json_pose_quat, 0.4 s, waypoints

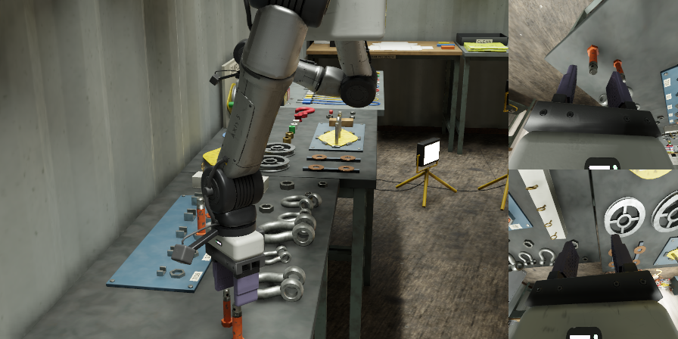R 260 -362 190, 0 0 -100, 0 -100 0, 54. L 151 529 108, 0 -1 -100, 66 -75 0, 50. Base. Camera -12 1426 597, 14 -94 -31, -99 -14 -2
{"right": {"position": [0.260, -0.362, 0.190], "rotation": [0.000, 1.000, 0.000, -0.002], "gripper": 0.054}, "left": {"position": [0.151, 0.529, 0.108], "rotation": [0.002, 0.936, 0.352, -0.002], "gripper": 0.050}, "base": [0.000, 0.000, 0.000]}

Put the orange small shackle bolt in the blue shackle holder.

{"right": {"position": [0.260, -0.363, 0.190]}, "left": {"position": [0.150, 0.528, 0.051], "rotation": [0.003, 0.936, 0.352, -0.002]}}
